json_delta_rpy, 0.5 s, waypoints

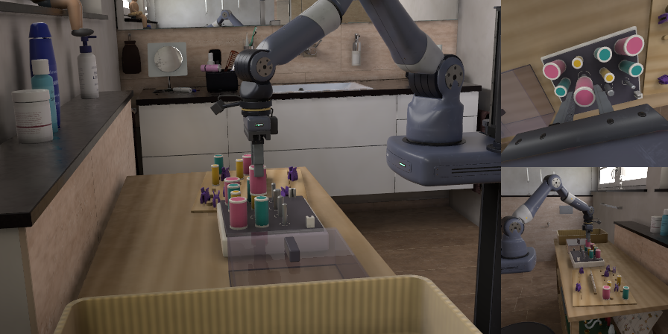R 563 246 945, 0 0 -100, 0 -100 0, 37. Base. Camera 703 1532 1256, -9 -97 -23, -99 10 -3

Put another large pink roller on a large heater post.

{"arm": {"position": {"x": -0.5, "y": 0.2, "z": -25.7}, "rotation": {"roll": 0.1, "pitch": 0.0, "yaw": 0.0}, "grip": 0.28}, "base": {"forward": -0.1, "left": 0.1, "turn_left": 0.0}}
